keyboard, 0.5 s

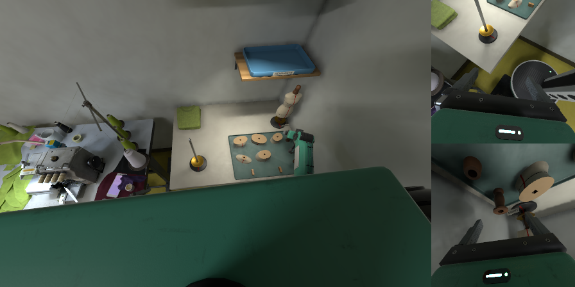R 503 818 531, 22 75 63, -94 -1 34, 97. L -293 709 95, 49 74 46, 53 16 -83, 110. Base. Camera 916, -1 87 49, 100 1 0

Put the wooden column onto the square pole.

R> d5 f8 w1
